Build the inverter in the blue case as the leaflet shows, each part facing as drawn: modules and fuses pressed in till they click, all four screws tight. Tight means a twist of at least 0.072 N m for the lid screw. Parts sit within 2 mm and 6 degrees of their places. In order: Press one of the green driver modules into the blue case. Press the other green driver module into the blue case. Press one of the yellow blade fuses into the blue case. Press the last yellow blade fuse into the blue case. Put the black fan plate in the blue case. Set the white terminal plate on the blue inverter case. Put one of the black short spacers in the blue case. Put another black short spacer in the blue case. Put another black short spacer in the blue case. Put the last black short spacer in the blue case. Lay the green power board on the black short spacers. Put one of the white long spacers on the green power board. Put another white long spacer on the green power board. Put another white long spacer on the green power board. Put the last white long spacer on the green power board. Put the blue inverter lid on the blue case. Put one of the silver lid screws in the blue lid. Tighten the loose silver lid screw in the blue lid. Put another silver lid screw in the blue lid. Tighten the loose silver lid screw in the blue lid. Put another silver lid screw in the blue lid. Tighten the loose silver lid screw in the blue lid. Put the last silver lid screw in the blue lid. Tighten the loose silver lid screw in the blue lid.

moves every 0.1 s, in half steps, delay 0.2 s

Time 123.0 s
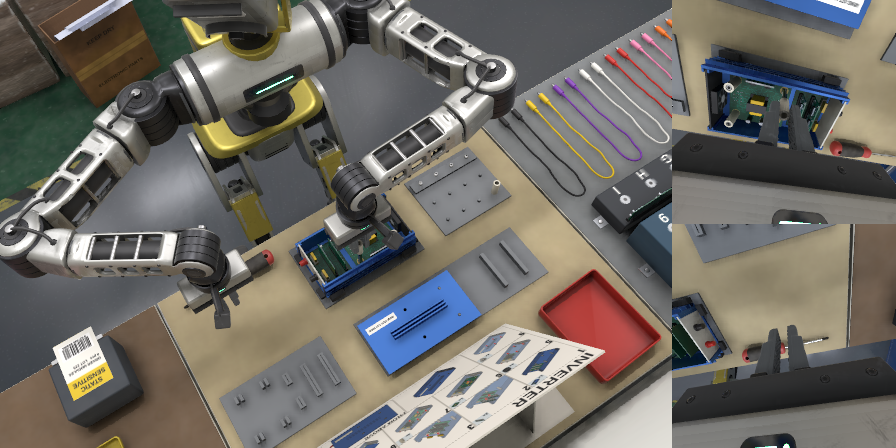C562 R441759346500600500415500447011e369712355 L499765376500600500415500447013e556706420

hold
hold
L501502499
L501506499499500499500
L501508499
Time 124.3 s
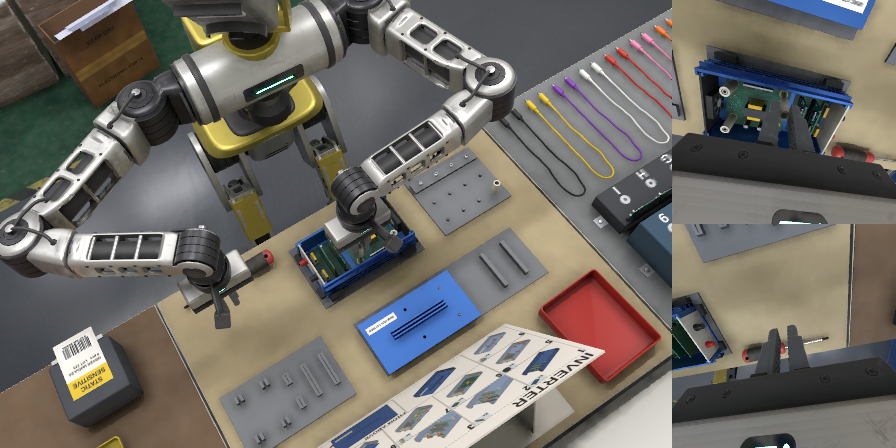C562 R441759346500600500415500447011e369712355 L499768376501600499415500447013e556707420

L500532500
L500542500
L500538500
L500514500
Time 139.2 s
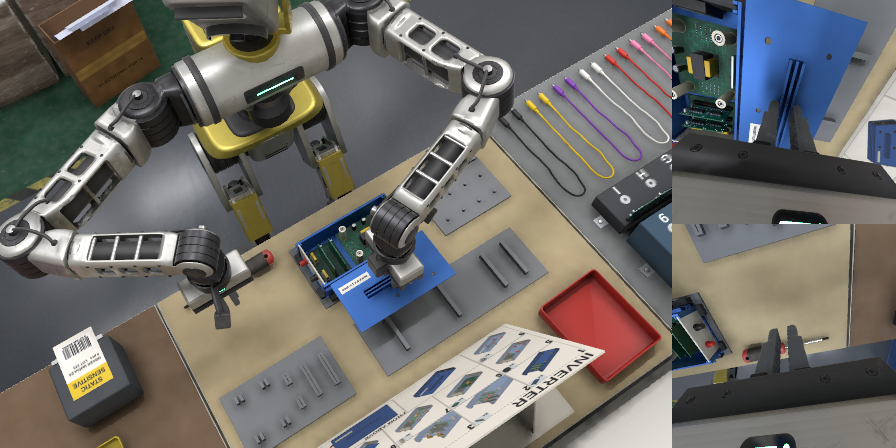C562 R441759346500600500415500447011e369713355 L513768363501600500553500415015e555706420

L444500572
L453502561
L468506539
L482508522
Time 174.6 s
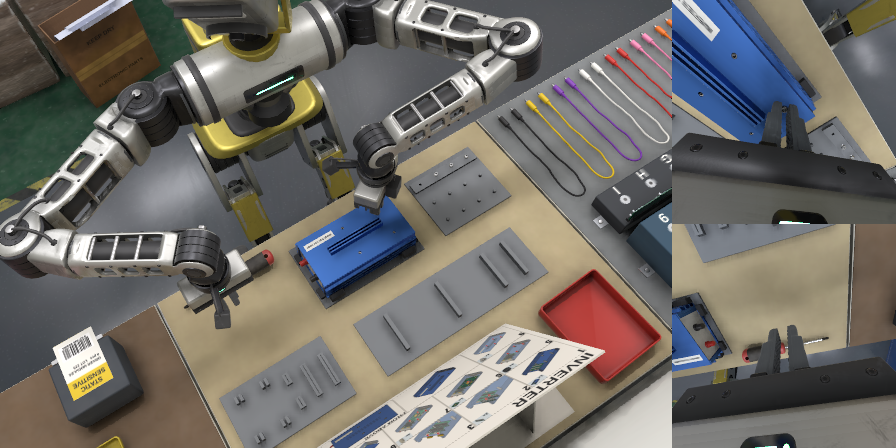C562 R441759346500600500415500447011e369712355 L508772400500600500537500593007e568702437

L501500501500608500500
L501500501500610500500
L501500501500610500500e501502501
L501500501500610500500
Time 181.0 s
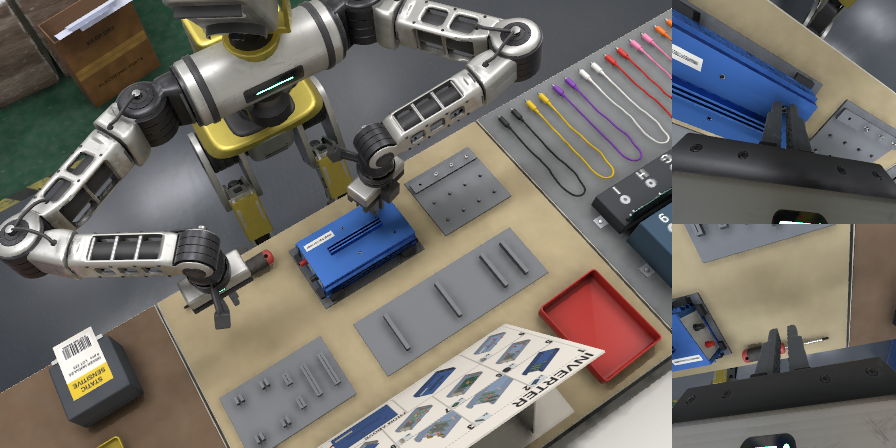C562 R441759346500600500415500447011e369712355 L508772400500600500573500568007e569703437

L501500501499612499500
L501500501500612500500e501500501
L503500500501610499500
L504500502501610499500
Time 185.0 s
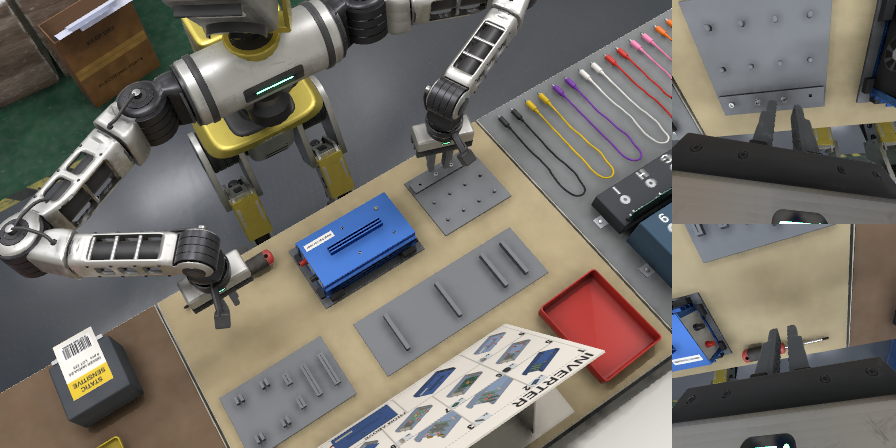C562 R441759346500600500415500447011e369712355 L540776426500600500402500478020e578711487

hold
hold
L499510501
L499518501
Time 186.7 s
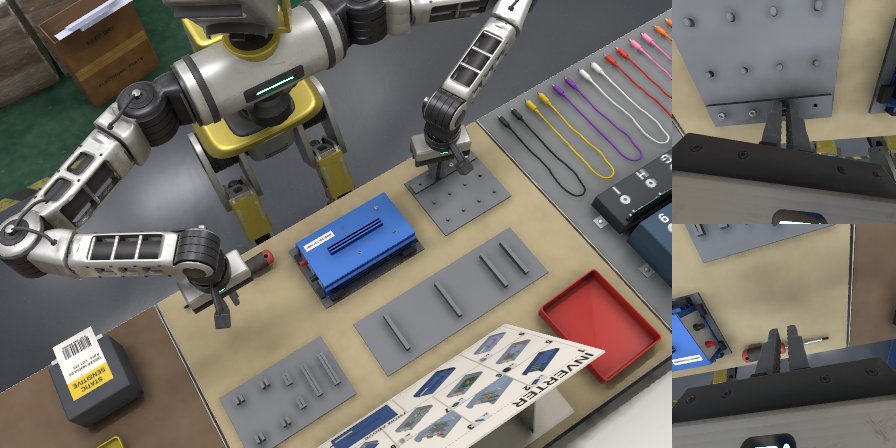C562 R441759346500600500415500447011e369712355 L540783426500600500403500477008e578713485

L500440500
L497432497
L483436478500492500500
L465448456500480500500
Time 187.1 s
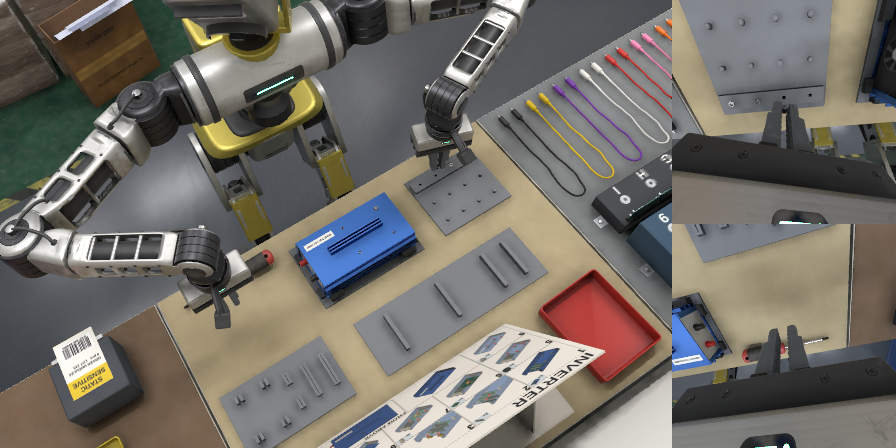C562 R441759346500600500415500447011e369712355 L540774426500600500403500477008e578711487

L450470435501472501500e504464397
L438490422501466501500e494466374
L432500416500462500500e484474372
L431502414499462501500
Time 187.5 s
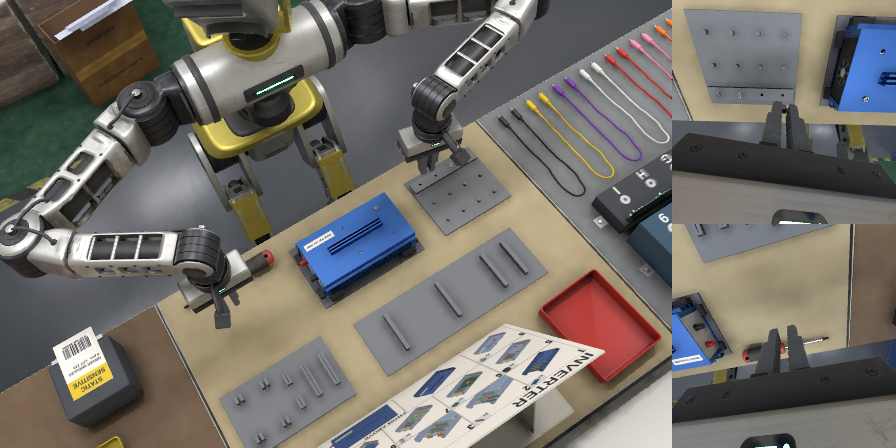C562 R441759346500600500415500447011e369712355 L531763415500600500408500462008e579704473

L432500416499462501500
L432500416499462501500
L432500416499462501500
L435502416499464501500
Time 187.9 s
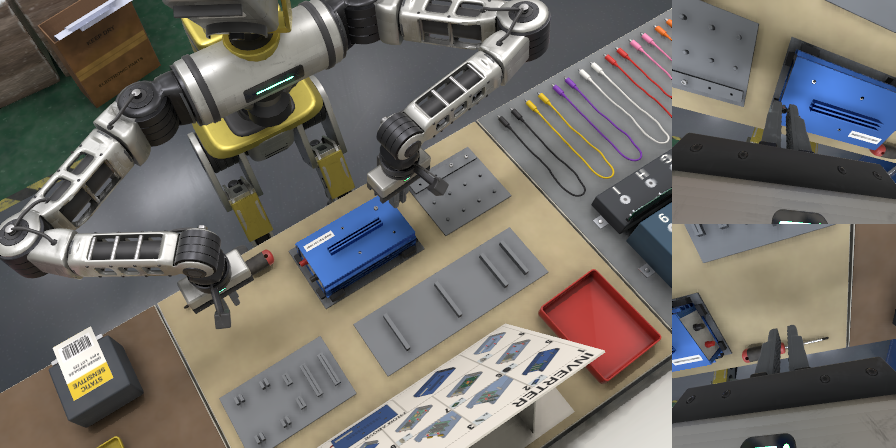C562 R441759346500600500415500447011e369712355 L516763396500600501423501437008e572700445

L443502425499468499500e443494425
L454504440499474499500e451496442
L471512462499482501500e469502466
L487518479499484501500
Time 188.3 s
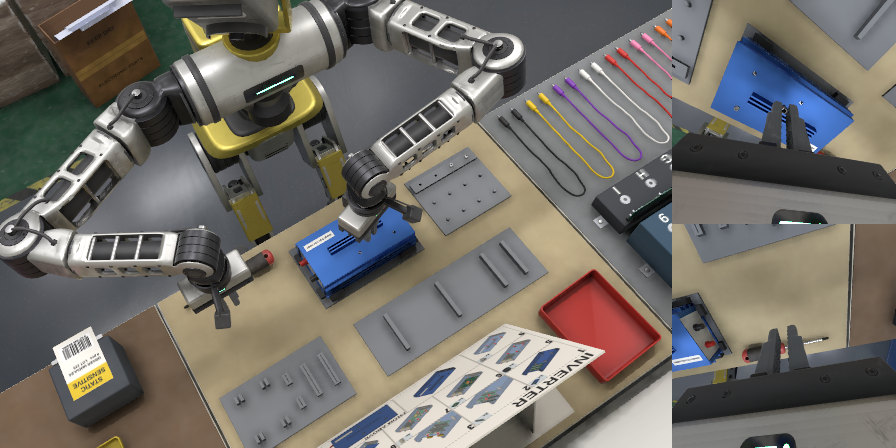C562 R441759346500600500415500447011e369712355 L503763380501600501441501419008e560699425

L496514493499454501500
L499506499500420500500
L501500501500404500500
L500500500500400500500
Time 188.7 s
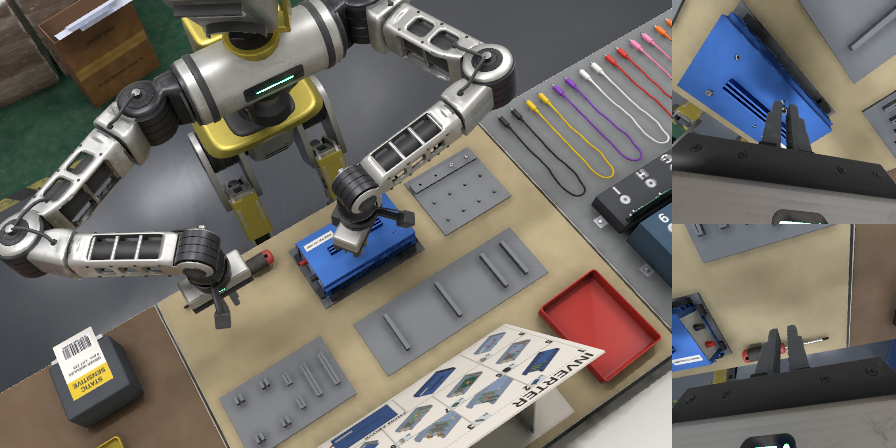C562 R441759346500600500415500447011e369712355 L499766376500600500467500406008e555700420

L501500499500400500500
L501500499500400500500e496484501
L500500500500398500500
L499500501500398500500
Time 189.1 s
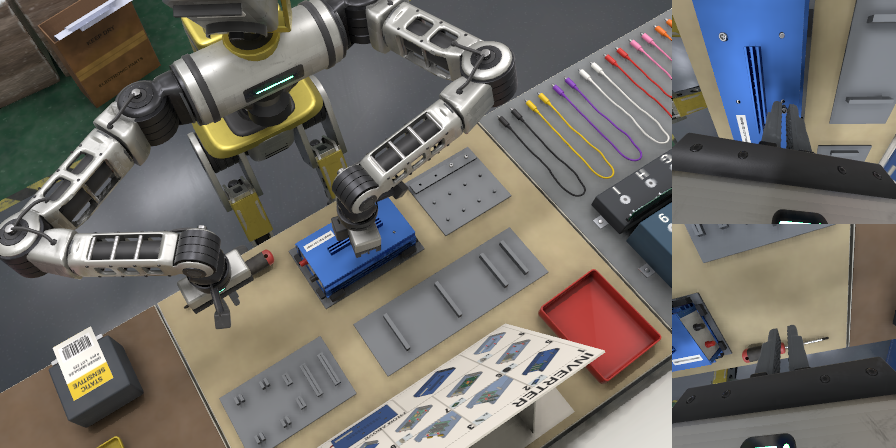C562 R441759346500600500415500447011e369712355 L500766376500600500540500408008e555698420

L500498500500400500500
L500500500500400500500
L500500500501400501500
L500500500501400501500e492480500
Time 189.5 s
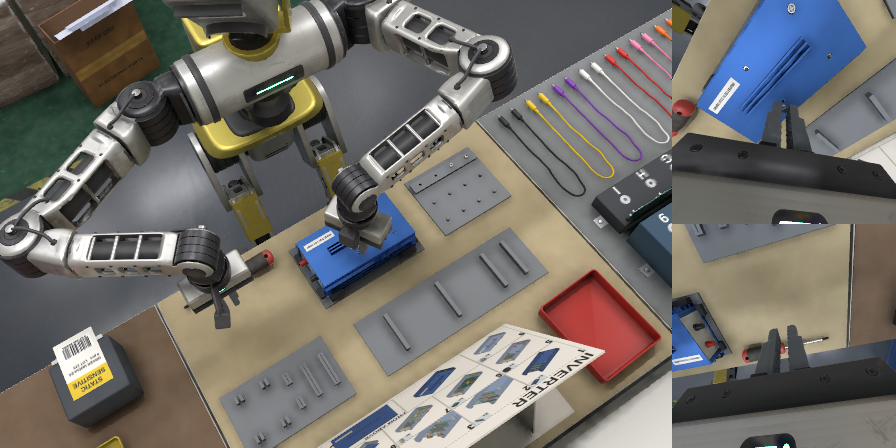C562 R441759346500600500415500447011e369712355 L500766376500600500593500462008e554695421

L500500500501398499500
L500500500501398499500
L500500500500400500500
L500500500500400500500
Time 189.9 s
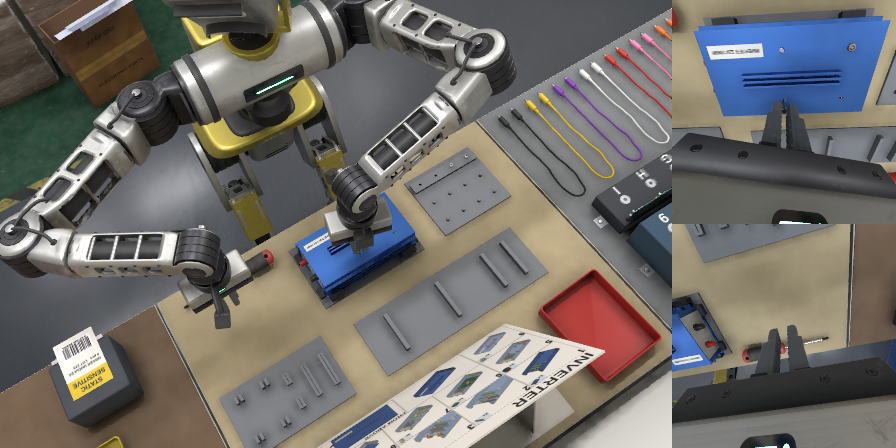C562 R441759346500600500415500447011e369712355 L500766376500600500596500528008e553692421

L500500500500400500500
L500500500500406500500
L500500500500442500500
L500500500500480500500
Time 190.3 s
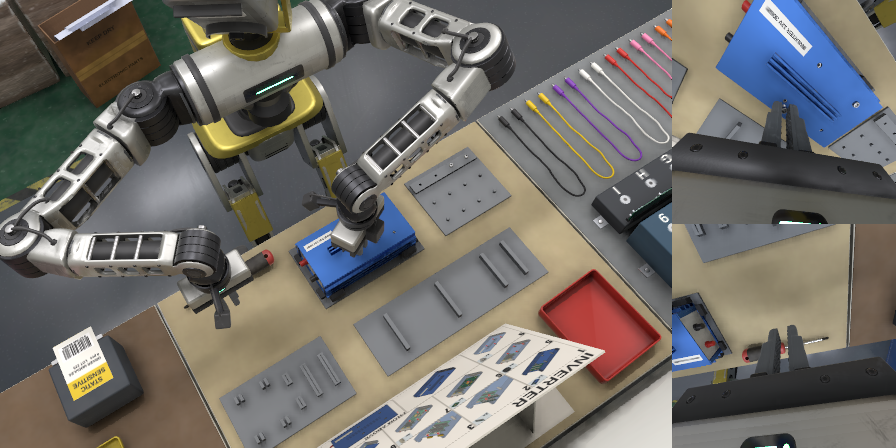C562 R441759346500600500415500447011e369712355 L500766376500600500542500591008e551689421

hold
hold
L500510500
L500520503501500501500
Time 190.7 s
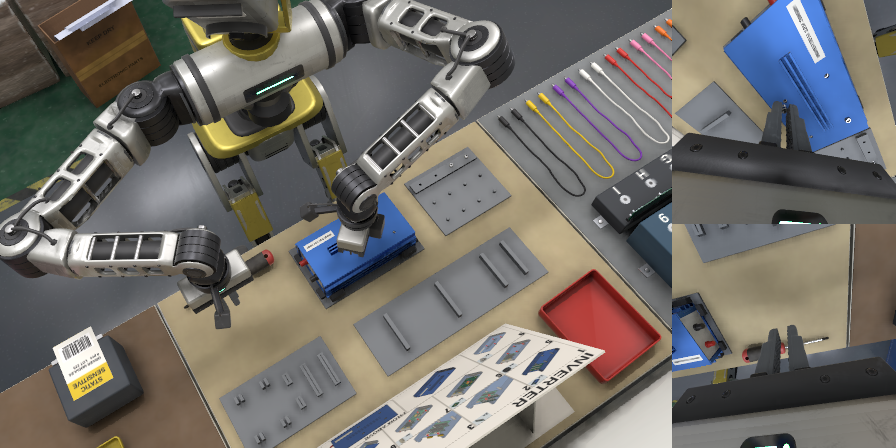C562 R441759346500600500415500447011e369712355 L500766376500600500526500597008e551687421

L500518503
L500512500
L500510500
L500508500
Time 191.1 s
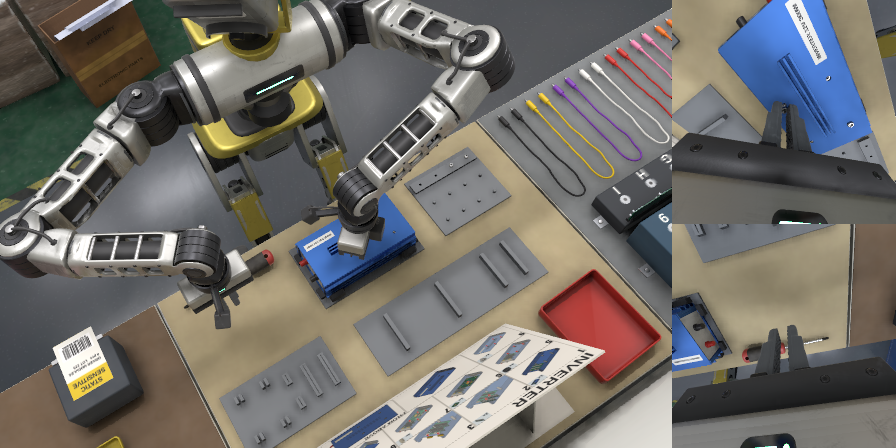C562 R441759346500600500415500447011e369712355 L500769376499600500526500597008e551689420

L500504500
hold
hold
L500504500
L500506500500508500500
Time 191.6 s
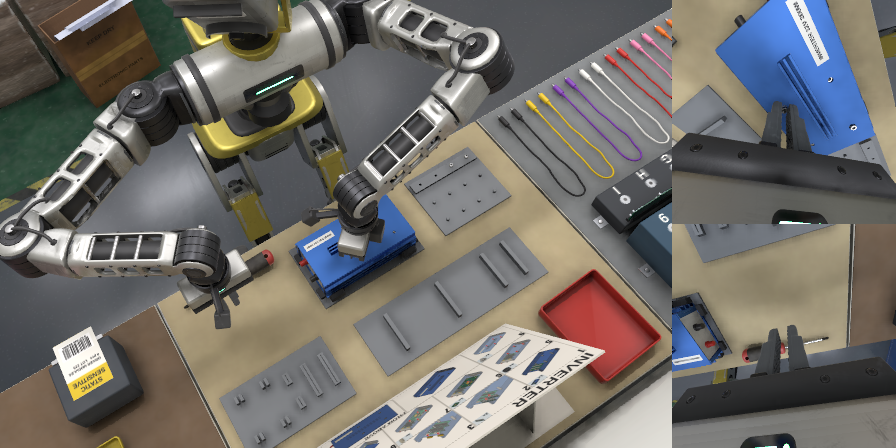C562 R441759346500600500415500447011e369712355 L499771376499600500526500597008e551690420

L500506500500546500500
L501502501499586499500e503506500
L501502501500606500500
L501502501500612500500
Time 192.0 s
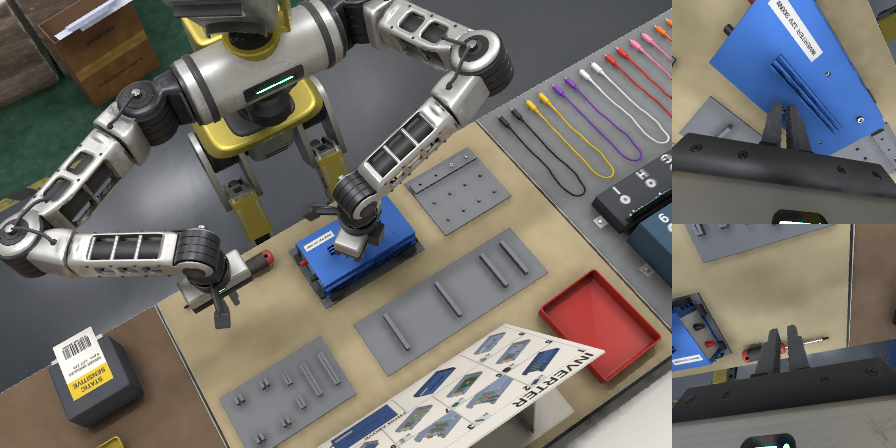C562 R441759346500600500415500447011e369712355 L499771376500600500548500588008e551691419

L501502501500612500500
L501502501500610500500
L501502501500610500500
L501502501500612500500e507512502
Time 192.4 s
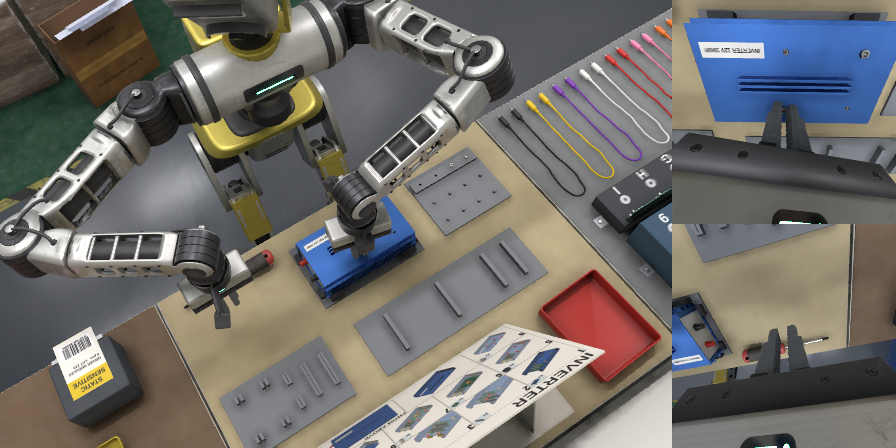C562 R441759346500600500415500447011e369712355 L499771376500600500597500524008e552694419

L503502500500612500500
L503502500500610500500
L503502500500610500500
L504502502500610500500e504508502
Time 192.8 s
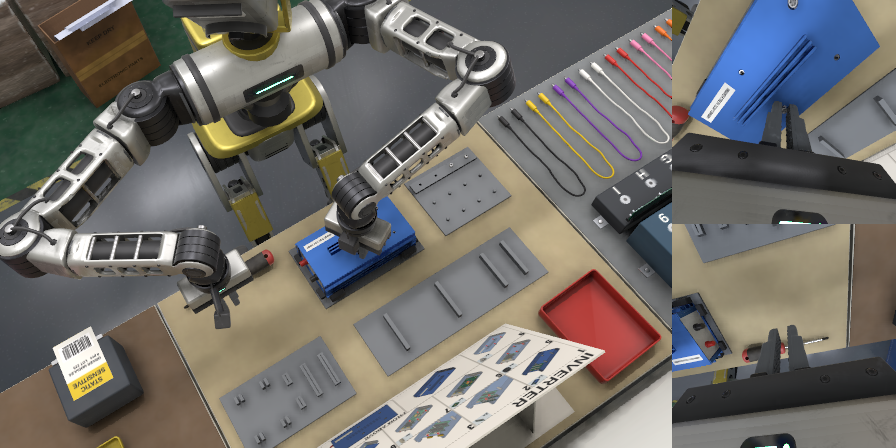C562 R441759346500600500415500447011e369712355 L499771376500600500588500452008e553697419

L503502500499610501500
L503502500500610500500
L503502500499610499500
L503502500499610499500
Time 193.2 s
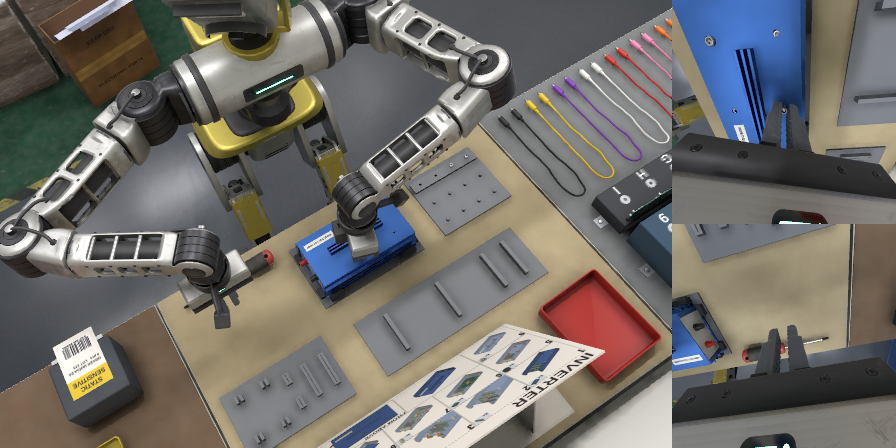C562 R441759346500600500415500447011e369712355 L499771376499600500514500401008e554699420

L503502500500610500500e500504500
L503502500500610500500
L503502500500610500500
L503502500500612500500
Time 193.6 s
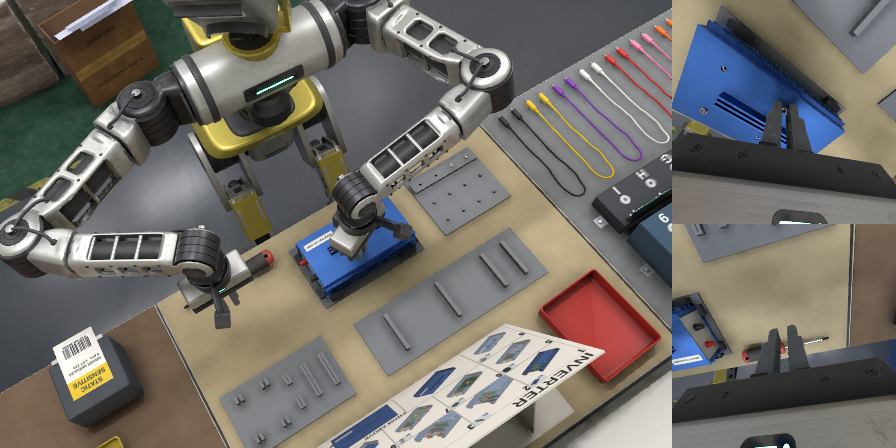C562 R441759346500600500415500447011e369712355 L499771376500600500444500417008e555701420

L503502500500610500500
L503502500500602500500e500502500
L503502500500564500500
hold
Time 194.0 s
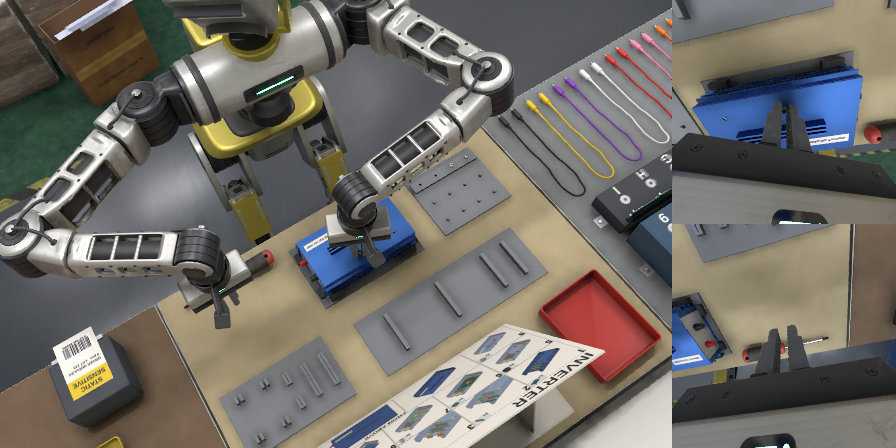C562 R441759346500600500415500447011e369712355 L499771376500600501400500495008e555704420

L503502500500504500500
hold
hold
L503502500500498500514
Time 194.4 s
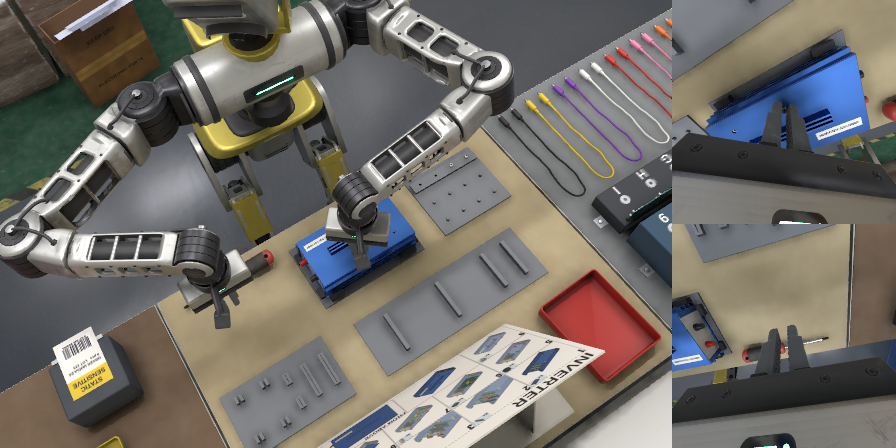C562 R441759346500600500415500447011e369712355 L499771376500600500401500515008e555703420

L503502500500498500506
hold
hold
L499500499499492499500
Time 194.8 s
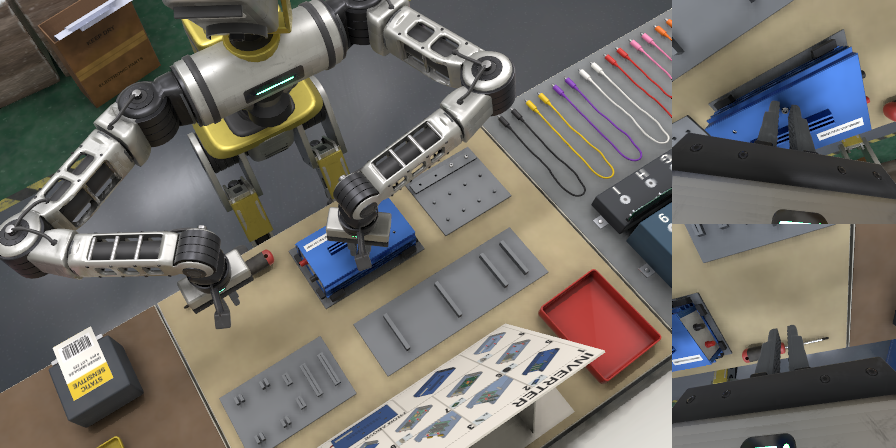C562 R441759346500600500415500447011e369712355 L500772376499600501401499515014e555704420

L499500499499454499500
L500500500500412500500
L500498500501394501500
L500498500501390501500
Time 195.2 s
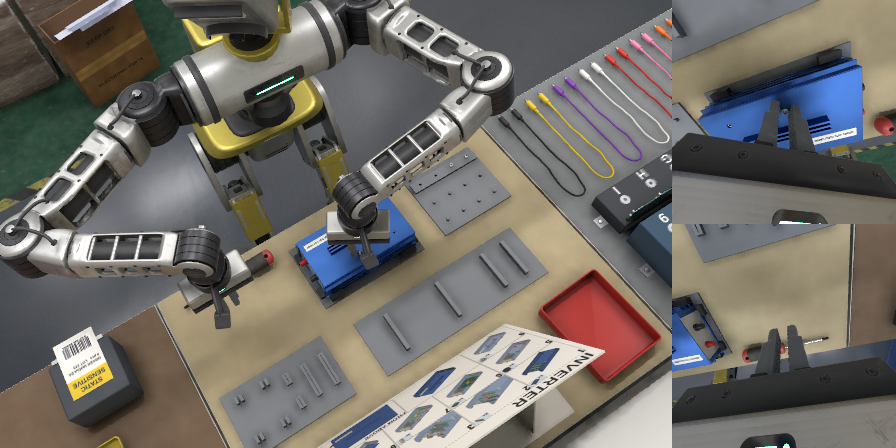C562 R441759346500600500415500447011e369712355 L499772376500600500400500490014e555703420

L500500500500390500500
L500502500501390499500e496486498
L500500500501390499500
L500500500500390500500
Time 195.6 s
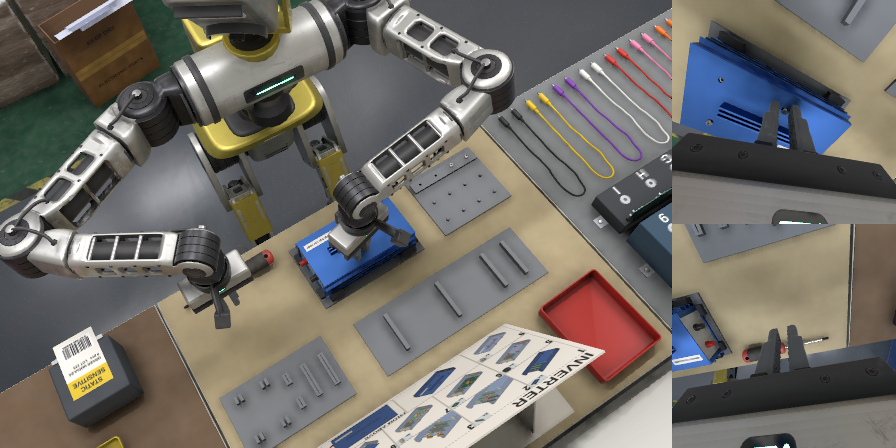C562 R441759346500600500415500447011e369712355 L500772376500600500440500420014e555703420

L500500500500390500500
L500500500500390500500
L500500500500390500500
L500500500500390500500e494482500
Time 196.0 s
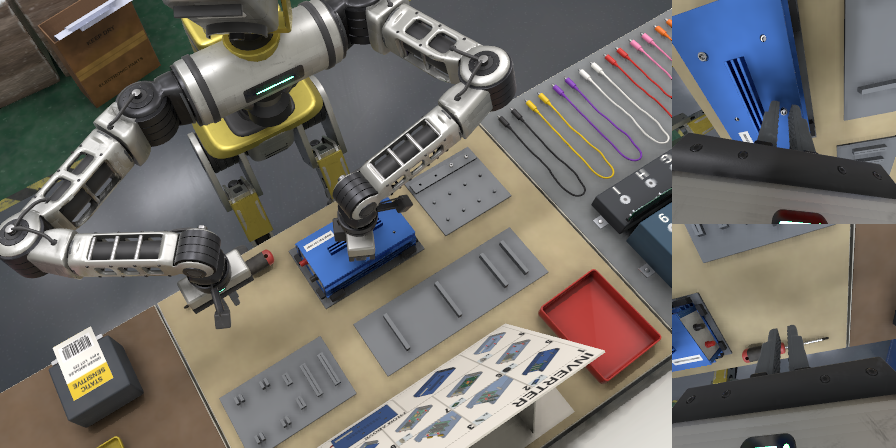C562 R441759346500600500415500447011e369712355 L500772376500600500519500402014e554700420

L500500500500390500500
L500500500500390500500
L500500500500390500500
L500500500500390500500
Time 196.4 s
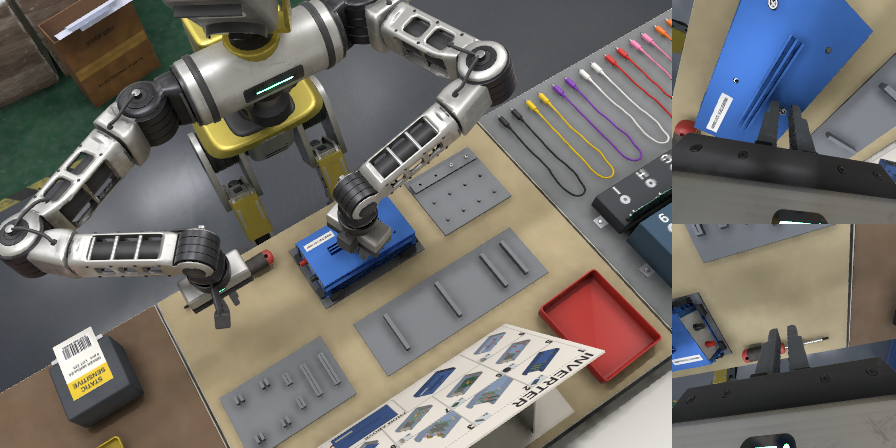C562 R441759346500600500415500447011e369712355 L500772376500600500586500448014e554697420

L499500501501390501500
L500500500501390501500e494484500
L500500500501390499500
L500498500501390499500
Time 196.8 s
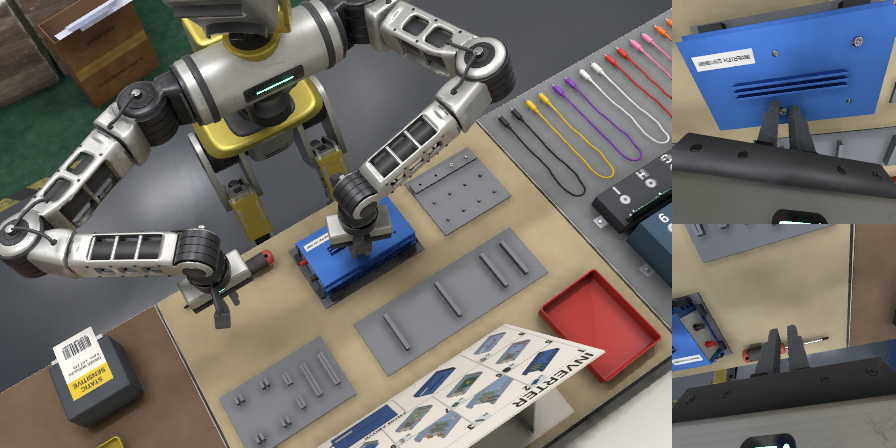C562 R441759346500600500415500447011e369712355 L499772376499600500596501529014e553695420

L500500500500390500500
L501500499500398500500
L500500500500436500500
hold
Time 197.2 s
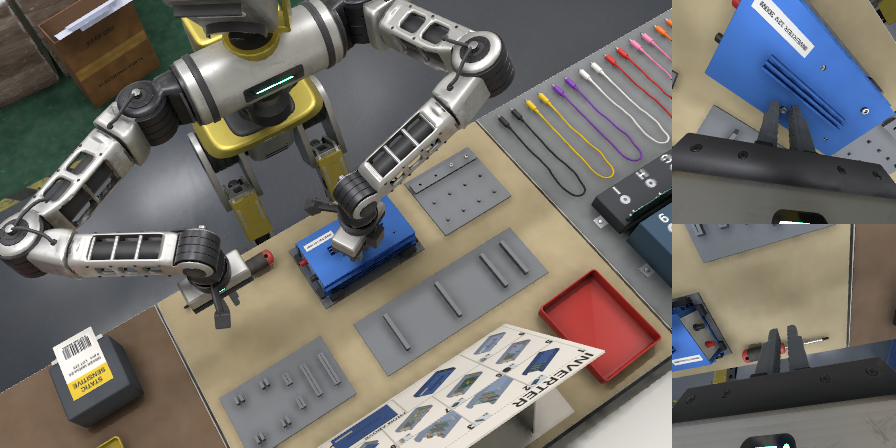C562 R441759346500600500415500447011e369712355 L500772376500600500543500590014e551692420

hold
L500500500500500500486
hold
hold
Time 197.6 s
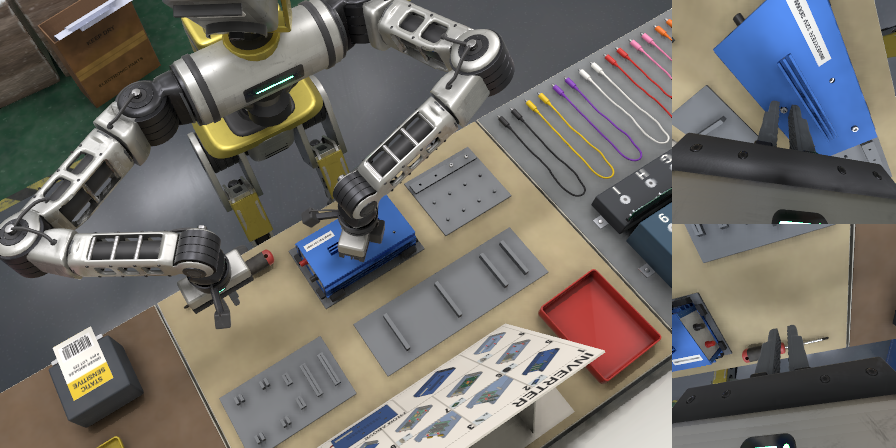C562 R441759346500600500415500447011e369712355 L500772376500600500526500597014e551691420

hold
L500500500500508500500
L500500500500546500500
L500500500500588500500e503508500
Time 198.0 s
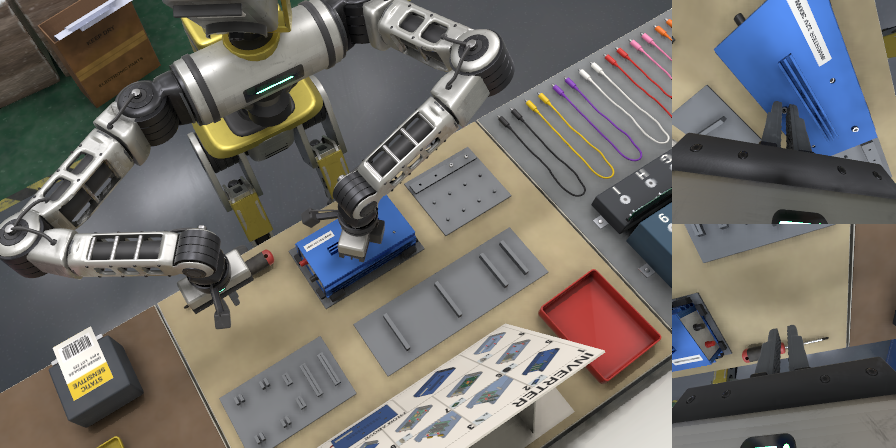C562 R441759346500600500415500447011e369712355 L500772376500600500526500597008e551691420

L500500503500606500500
L500500503500610500500
L500500503500610500500
L501500501500610500500
